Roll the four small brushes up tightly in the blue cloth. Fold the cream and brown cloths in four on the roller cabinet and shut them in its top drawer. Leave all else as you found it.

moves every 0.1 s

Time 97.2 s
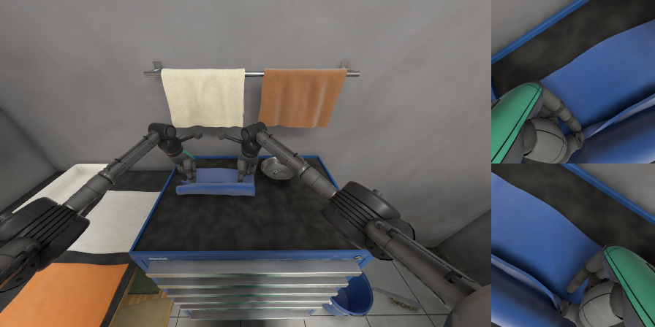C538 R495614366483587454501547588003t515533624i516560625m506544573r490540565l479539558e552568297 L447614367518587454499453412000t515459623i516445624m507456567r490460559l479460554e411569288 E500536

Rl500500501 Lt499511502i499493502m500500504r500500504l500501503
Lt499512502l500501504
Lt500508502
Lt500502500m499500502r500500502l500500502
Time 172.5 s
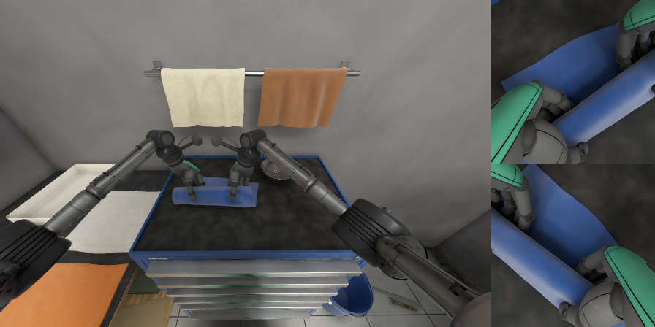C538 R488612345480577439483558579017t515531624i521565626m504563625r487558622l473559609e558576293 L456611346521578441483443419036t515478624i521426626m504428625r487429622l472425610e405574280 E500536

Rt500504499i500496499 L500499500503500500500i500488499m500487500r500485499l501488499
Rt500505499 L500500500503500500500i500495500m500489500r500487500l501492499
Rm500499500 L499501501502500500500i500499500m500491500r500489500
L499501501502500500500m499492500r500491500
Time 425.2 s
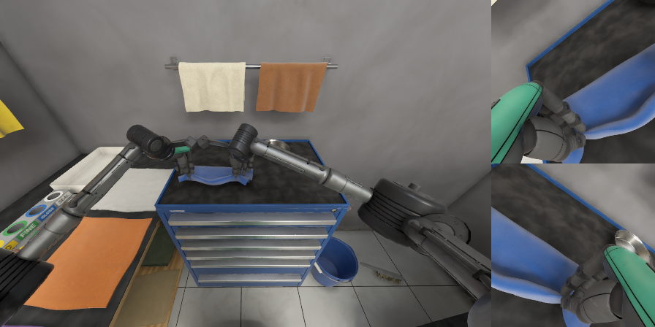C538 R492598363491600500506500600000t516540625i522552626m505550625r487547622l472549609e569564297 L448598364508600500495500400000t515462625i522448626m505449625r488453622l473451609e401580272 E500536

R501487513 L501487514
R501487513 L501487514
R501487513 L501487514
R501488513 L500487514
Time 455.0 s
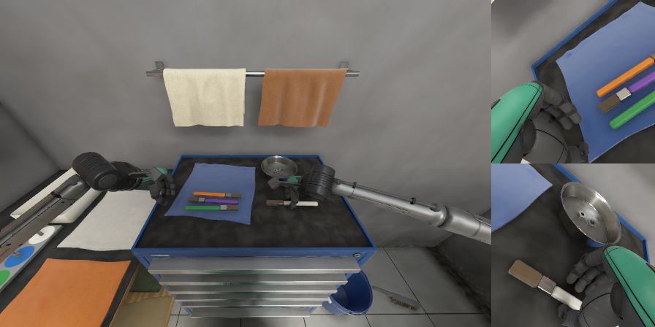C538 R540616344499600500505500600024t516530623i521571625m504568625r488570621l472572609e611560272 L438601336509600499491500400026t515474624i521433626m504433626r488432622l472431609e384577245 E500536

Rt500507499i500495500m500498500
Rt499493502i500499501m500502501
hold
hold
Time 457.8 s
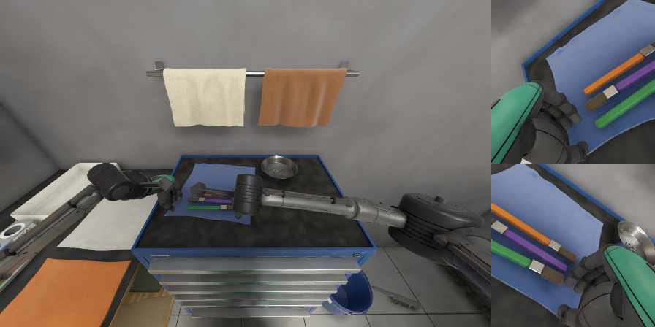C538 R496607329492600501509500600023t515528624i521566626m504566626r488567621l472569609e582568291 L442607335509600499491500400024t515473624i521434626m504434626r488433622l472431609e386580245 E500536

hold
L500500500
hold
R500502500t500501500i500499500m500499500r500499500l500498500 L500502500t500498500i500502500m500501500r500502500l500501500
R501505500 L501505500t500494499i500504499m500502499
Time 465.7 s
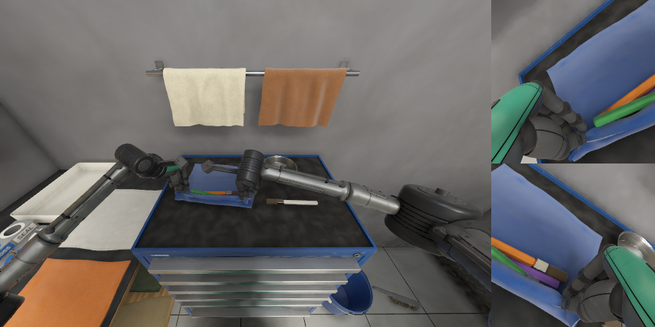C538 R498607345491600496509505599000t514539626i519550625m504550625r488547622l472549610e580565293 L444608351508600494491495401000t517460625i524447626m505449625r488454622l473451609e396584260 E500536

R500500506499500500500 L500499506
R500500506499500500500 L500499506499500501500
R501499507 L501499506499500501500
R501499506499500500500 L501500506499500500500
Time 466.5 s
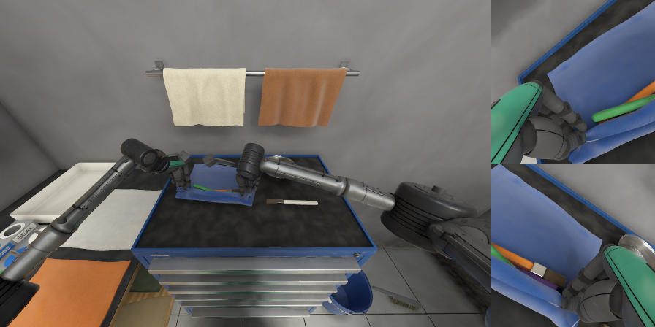C538 R498607349491599494509507599000t514539626i519550625m504550625r488547622l472549610e579564294 L444607355507599492491493401000t517460625i524447626m505449625r488454622l473451609e398583264 E500536

hold
hold
R501500502499500501500 L500499501499500500500
R501500503 L500499503
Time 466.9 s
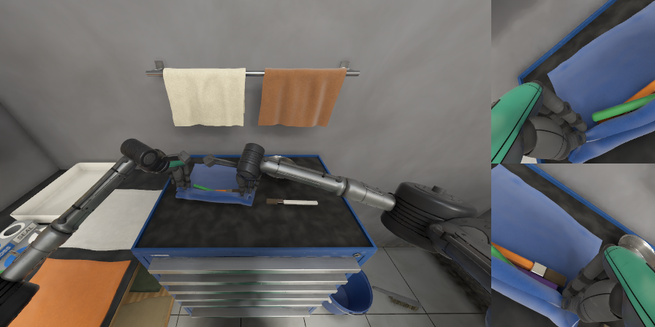C538 R498607349491599493509507599000t514539626i519550625m504550625r488547622l472549610e579564294 L444607355507599492491493401000t517460625i524447626m505449625r488454622l473451609e398583265 E500536

R501500505498500500500 L501499504498500500500
R500500505 L501499504
R500499505499500500500 L501499503499500500500
R500499504499500500500 L500499503499500500500
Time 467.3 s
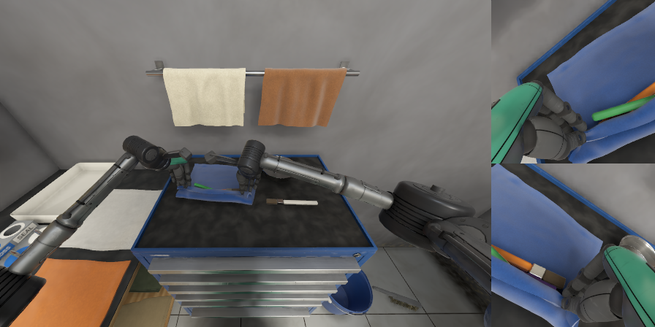C538 R498607351491599491509509599000t514539626i519550625m504550625r488547622l472549610e578564294 L445607356507599490491491401000t517460625i524447626m505449625r488454622l473451609e399583266 E500536

R501499504499500500500 L500499503498500500500
R501499504499500500500 L500499504
R501499505498500501500 L501499504
R500499505 L501499503499500500500
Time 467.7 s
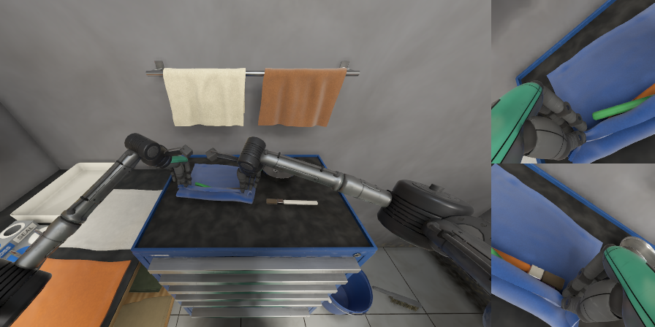C538 R498607353490599489509511599000t514539626i519550625m504550625r488547622l472549610e577564295 L445607358508599488491489401000t517460625i524447626m505449625r488454622l473451609e400583268 E500536

R500499504499500500500 L500499503
R500499504499500500500 L500499503498500500500
R501499505 L500499503
R501500505499500500500 L501499503499500500500
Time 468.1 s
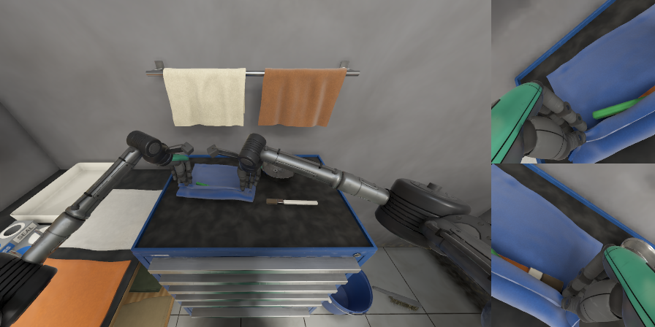C538 R498607355490599488509513599000t514539626i519550625m504550625r488547622l472549610e576563295 L445607359508599486491487401000t517460625i524447626m505449625r488454622l473451609e402582270 E500536

R500500503499500500500
L500499501
hold
R500499499
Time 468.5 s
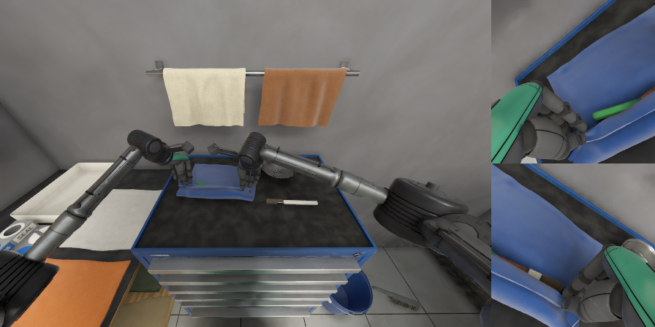C538 R498607355490599487509514599000t514539626i519550625m504550625r488547622l472549610e576563295 L445606359508599485491486401000t517460625i524447626m505449625r488454622l473451609e402582271 E500536

hold
hold
hold
L501501501
R500501500 L501502503
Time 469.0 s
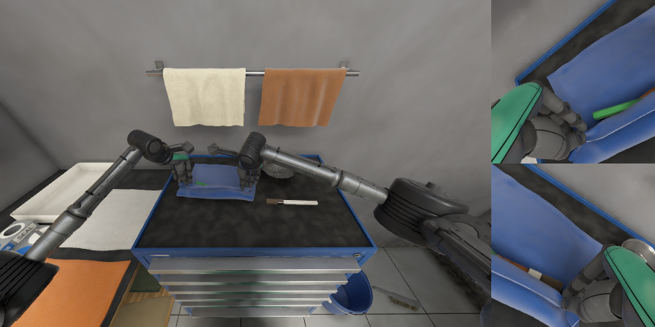C538 R498607355490599487509514599000t514539626i519550625m504550625r488547622l472549610e576563295 L445607360508599485491486401000t517460625i524447626m505449625r488454622l473451609e402582271 E500536

L501502504
R500501500 L500502504
L500503502
R500501500 L500504501
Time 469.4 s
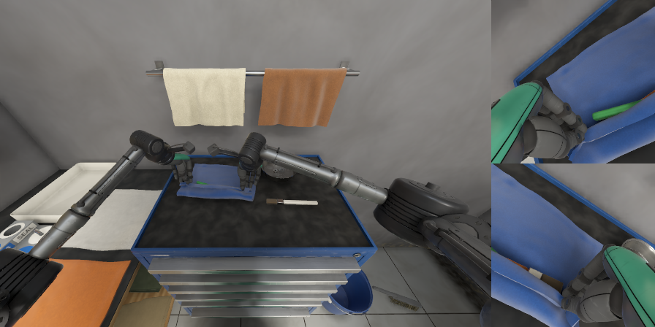C538 R498607355490599487509514599000t514539626i519550625m504550625r488547622l472549610e576563295 L445608361508599485491486401000t516456624i524451625m504448625r488454622l473451609e403582272 E500536

L500504500
L500504500
R500501500 L500504500
L500504500
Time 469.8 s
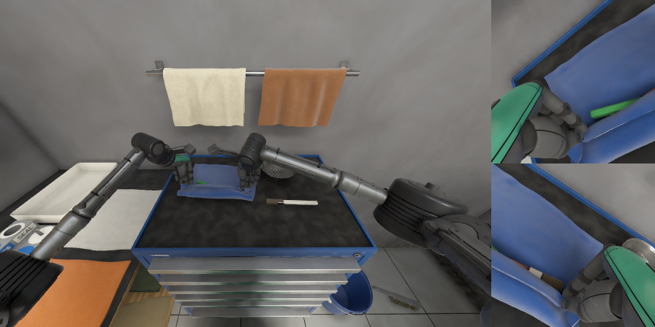C538 R498607355490599487509514599000t514539626i519550625m504550625r488547622l472549610e576564295 L445609361508599485491486401000t516456624i524450625m504448625r488454622l473451609e403583271 E500536

L500504499
L500503498
R500501500 L500501496
L499500495
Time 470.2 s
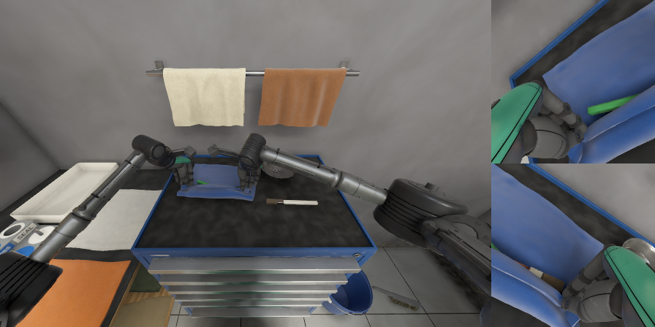C538 R498608355490599487509514599000t514539626i519550625m504550625r488547622l472549610e576564295 L445611360508599485491486401000t516456624i524450625m504448625r488454622l473451609e403583270 E500536

L499500494
R500500500 L499500494
R500501500 L500500494
L500500494
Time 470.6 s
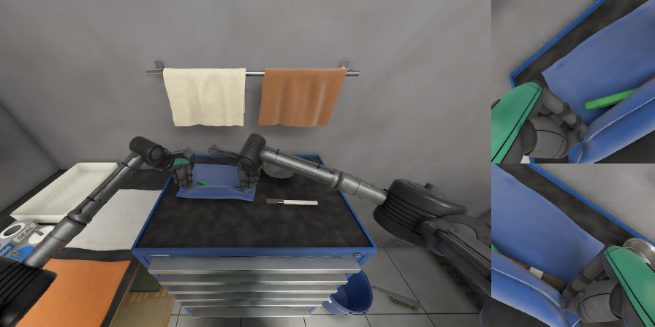C538 R498608356490599487509514599000t514539626i519550625m504550625r488547622l472549610e575564295 L445611358508599486491486401000t516456624i524450625m504448625r488454622l473451609e402583269 E500536

L499500494
R500500500 L499499494
R500501500 L499499494
L500500494
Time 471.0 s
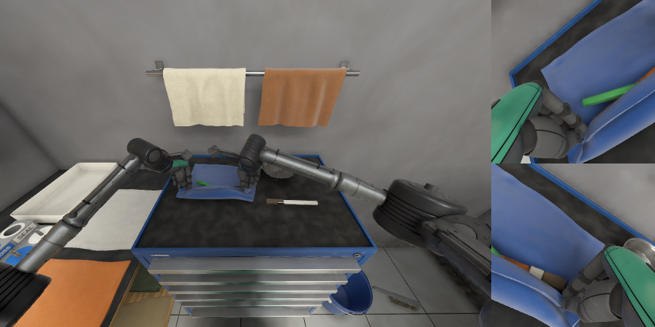C538 R498608356490599487509514599000t514539626i519550625m504550625r488547622l472549610e575564295 L444611356507599486491486401000t516456624i524450625m504448625r488454622l473451609e400584267 E500536

L500500494499500500500
R500500501 L500500494
L499500494
R501499501 L499500495
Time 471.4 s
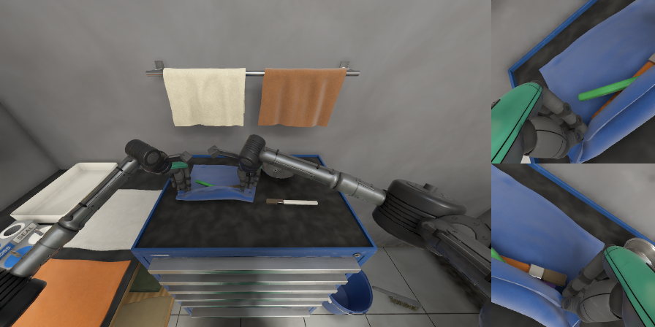C538 R498609356490599487509514599000t514539626i519550625m504550625r488547622l472549610e575564295 L444611353507599485491486401000t516456624i524450625m504448625r488454622l473451609e399584265 E500536

R501499501 L499499497
hold
R500500500 L500500499
hold
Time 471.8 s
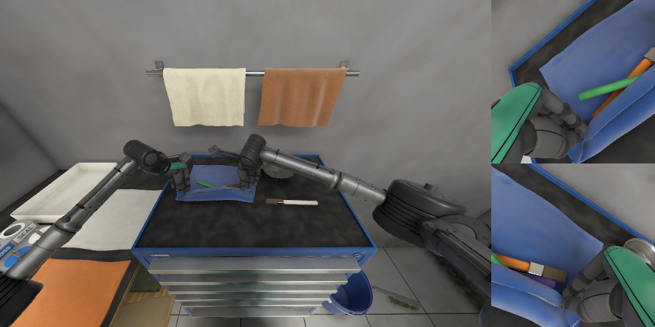C538 R498609356490599487509514599000t514539626i519550625m504550625r488547622l472549610e575564295 L444611353507599485491486401000t516456624i524450625m504448625r488454622l473451609e399584265 E500536

hold
R500498498501500499500 L500497500502500500500
R500496497503500499500 L501493500503500500500
R499494496504500499500 L500491499504500500500
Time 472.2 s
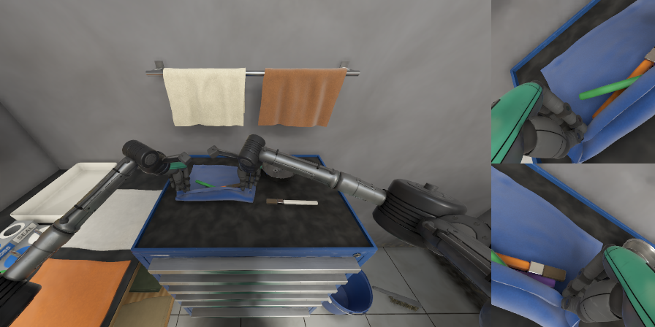C538 R498608356491599489509512599000t514539626i519550625m504550625r488547622l472549610e576564295 L444610353508599487491488401000t516456624i524450625m504448625r488454622l473451609e398584264 E500536

R499494496503500500500 L500491499503500500500
R500494496503500500500 L500492499503500500500
R500495497503500500500 L500492499503500500500
R500497498 L500494499503500500500
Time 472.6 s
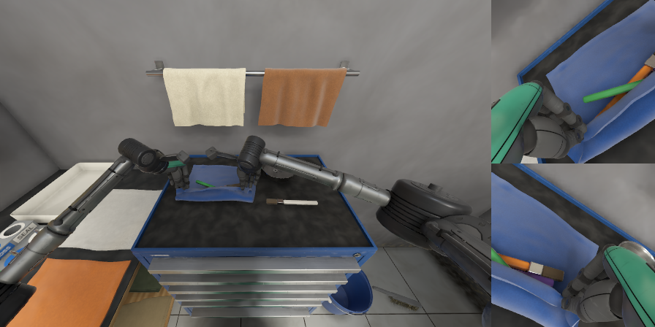C538 R498606354491599493509508599000t514539626i519550625m504550625r488547622l472549610e577564295 L444606352507599491491492401000t516456624i524450625m504448625r488454622l473451609e397583263 E500536

L500497500
hold
hold
R499500496501500500500e502497500 L500500497
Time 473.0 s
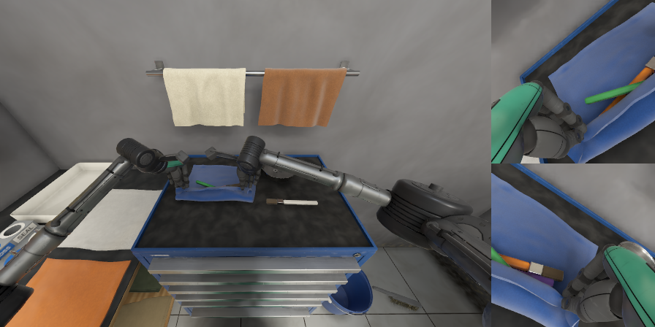C538 R498606354491599494509507599000t514539625i519550625m504550625r488547622l472549610e577564295 L444606353507599493491493401000t516455624i524450625m504448625r488454622l473451609e397583263 E500536

R499499491502500500500 L500499493502500499500
R499499488502500500500 L499498491503500499500
R499499487502500500500 L499499491503500499500
R499499488502500500500 L498499492502500500500
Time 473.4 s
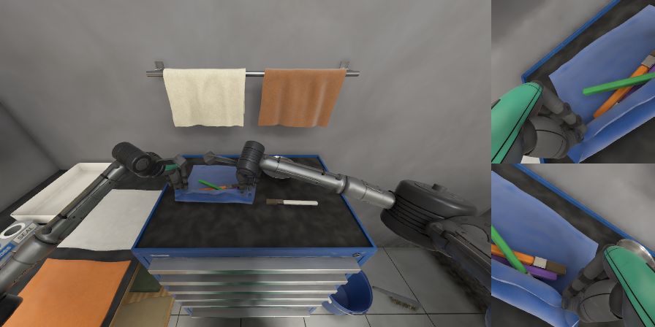C538 R498606350491600496509504599000t514539625i519550625m504550625r488547622l472549610e578564294 L444606350508600496491497400000t516455624i524450625m504448625r488454622l473451609e395584259 E500536

R499499489 L499500492502500500500
R499500489501500500500 L499501492502500500500
R499500488502500500500 L499501492
R499500488 L499501492
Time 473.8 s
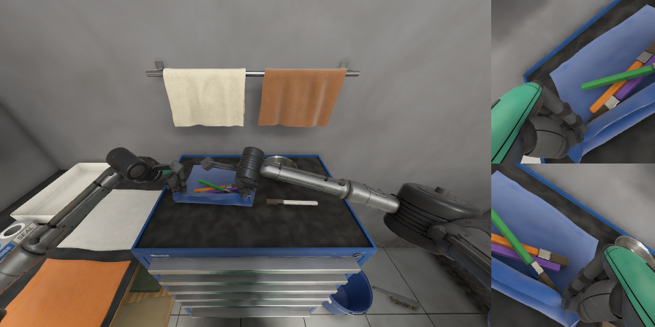C538 R497605346491600499509502600000t514539625i519550625m504550625r488547622l472549610e580565293 L444606347508600499491499400000t516455624i524450625m504448625r488454622l473451609e392583255 E500536

R499500489502500500500 L500502492
R499501489 L500504493
R500502490 L499504493
R500503490 L499504493
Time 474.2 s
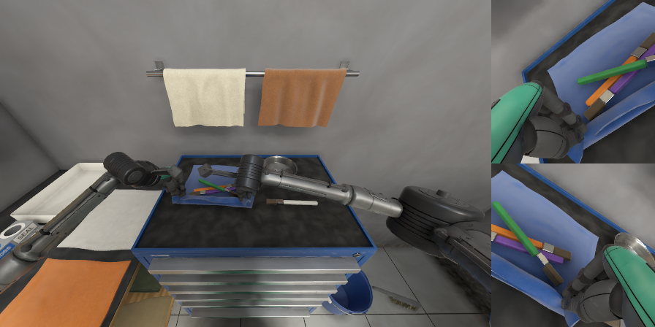C538 R497606342491600501509500600000t514539625i519550625m504550625r488547622l472549610e581566292 L443607344508600499491499400000t516455624i524450625m504448625r488454622l473451609e391583253 E500536

R499503489 L499503493
R499504489 L500503493
R499504490 L499503493
R499504490 L499504494
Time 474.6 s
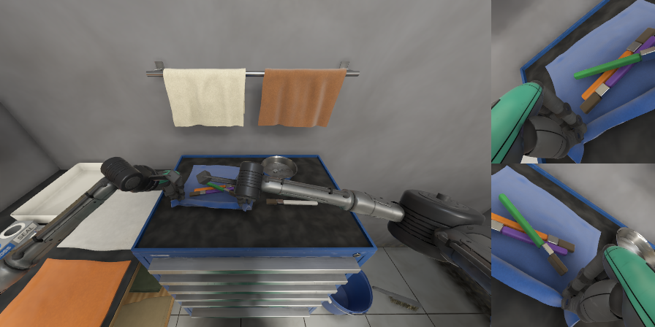C538 R497607338491600501509500600000t514539625i519550625m504550625r488547622l472549610e581567292 L443608341509600499491500400000t516455624i524450625m504448626r488454622l473451609e390583250 E500536

R499504491 L500504495
R499505492e501500500 L500504496
R499506493 L500505496
R499506494 L499506496
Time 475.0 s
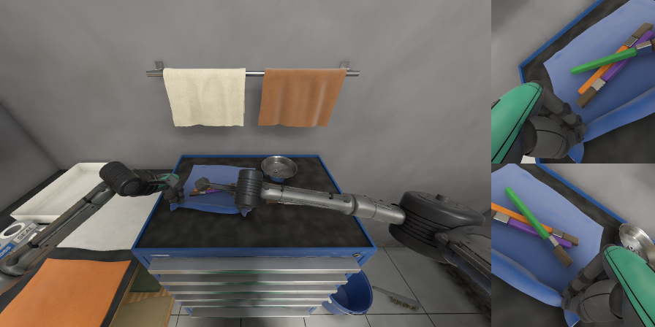C538 R496609334491600501509500600000t514539625i519550625m504550625r488547622l472549610e582568291 L443610339508600499491499400000t516455624i524450625m504448626r488454622l473451609e389583248 E500536

R500507495 L499505497
R500507495 L500504497
R500507495 L500504497
L500503498
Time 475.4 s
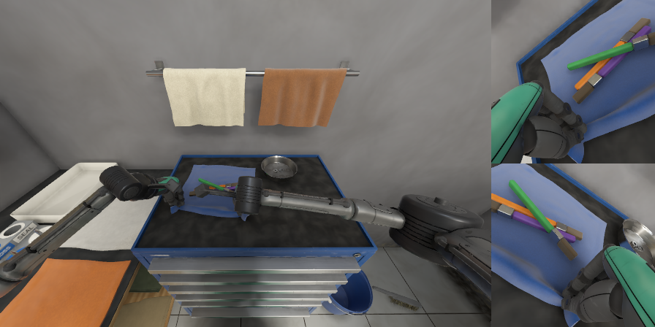C538 R496612332491600501509500600000t514539625i519550625m504550625r488547622l472549610e582569290 L443612338508600499491499400000t516455624i524450625m504448626r488454622l473451609e389583246 E500536

hold
hold
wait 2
Rt503523491i501488495m501496498r500502500l500501500 Lt501484493i496510496m500505497r500498500l499499500
Rt502510495i502501500m500504499r500507500l499505500 Lt500497498i497500499m500498499r499490501l499495500
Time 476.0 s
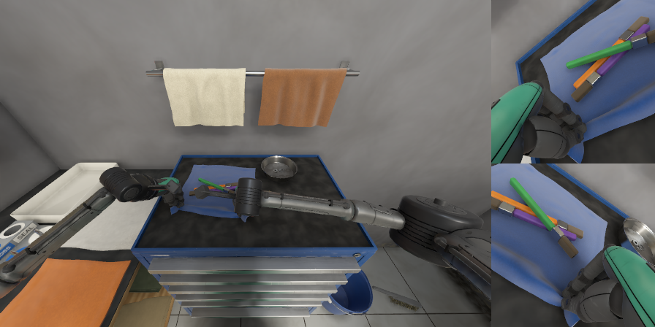C538 R496613332491600501509500600000t515539626i519550625m504550625r488548622l472550609e582569290 L443613338508600499491499400000t516455623i522449626m504448625r488453622l472450609e388583246 E500536

Rt501495498i502510500m500511500r499519502l499514500 Lt499511501i498490500m500490500r500487500l498485501
Rt500489499i501514501m500511500r500513500l500516500 Lt499517501i500485501m500489500r500485500l500483501
Rt500485501i501515500m500512501 Lt500518501i500486499m500488500l500489500
Rt500491501i500508500r500504499l501507500 Lt500509500i499490499m500494500r500493500l501495499
